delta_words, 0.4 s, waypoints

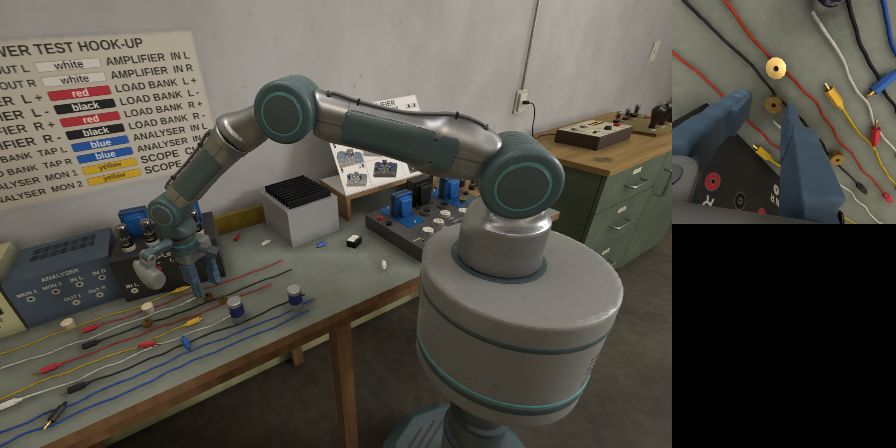R -396 564 691, 0 100 1, -47 1 -88, 40. Base. Camera 589, -3 49 87, 100 7 0

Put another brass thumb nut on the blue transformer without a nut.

R down 30 away 3 tipaway 0
